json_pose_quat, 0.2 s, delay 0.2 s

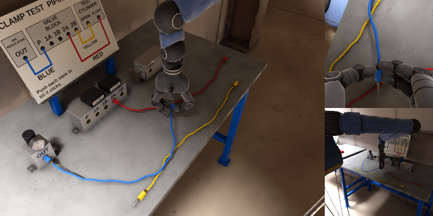R 667 -194 67, 0 0 -100, 92 40 0, 5, tips 0 -16 159, 15 9 161, -15 14 160. Base. Camera 311 398 807, 38 -57 -73, -83 -55 -1
{"arm": {"position": [0.667, -0.194, 0.067], "rotation": [0.001, -0.550, -0.835, 0.002], "gripper": 0.005, "thumb": [0.000, -0.016, 0.159], "index": [0.015, 0.009, 0.161], "middle": [-0.015, 0.014, 0.160]}, "base": [0.000, 0.000, 0.000]}

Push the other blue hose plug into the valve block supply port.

{"arm": {"position": [0.709, -0.120, 0.069], "rotation": [0.001, -0.351, -0.936, -0.001], "gripper": 0.000, "thumb": [0.000, -0.007, 0.154], "index": [0.015, 0.000, 0.156], "middle": [-0.015, 0.007, 0.157]}}
